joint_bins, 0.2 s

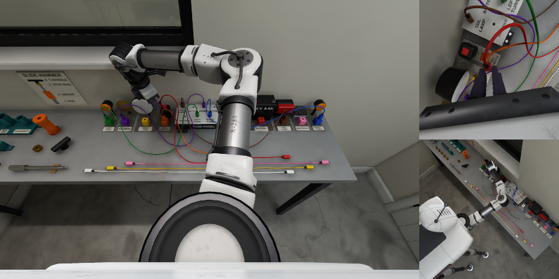R joints 17 101 -98 90 -89 88 -55, 766 220 950, 13 -15 -98, -80 -60 -1, 13. Torso joints 668. Base. Head 0 55. Camera 242 0 1448, 57 0 -82, 0 -100 0

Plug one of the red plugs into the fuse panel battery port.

139 136 116 138 100 127 109 0 128 128 128 128 128 128
